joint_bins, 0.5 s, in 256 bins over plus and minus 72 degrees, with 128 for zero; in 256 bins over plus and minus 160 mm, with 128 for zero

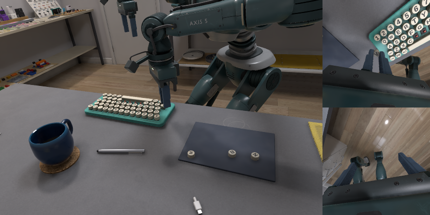R joints 108 46 -88 116 -72 98 -109, 382 -166 186, 0 0 -100, 0 -100 0, 110. L joints 104 59 -108 108 95 -83 39, 437 283 67, -1 1 -100, -13 -99 -1, 15. Torso joints 251. Base. Camera 647 794 385, -30 -80 -52, -91 41 -10

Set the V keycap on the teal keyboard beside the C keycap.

128 128 128 128 128 128 128 255 125 98 128 112 132 134 140 0 127 128 128 128
